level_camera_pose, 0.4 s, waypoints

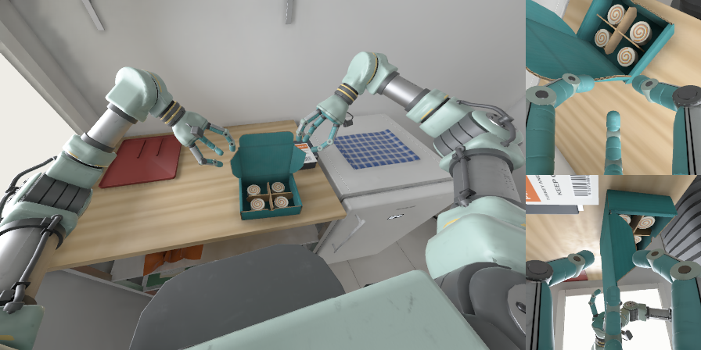R 143 350 457, -56 79 -25, -13 -38 -91, 50, tips 0 -33 146, 28 17 147, -29 17 147. L -120 351 397, 61 79 0, -27 21 -94, 50, tips 0 33 147, 28 -17 147, -29 -17 147. Base. Head -15 48. Camera 1398, 0 75 67, 100 0 0
R536587364444579475487462409050t500500500i500500500m500500500 L470588349561579500473521406050t500500500i500500500m500500500 B500500500 E500500

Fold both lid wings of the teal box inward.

R536595367433552448478418447050i499500500 L469595351583553482492479403050t500499500
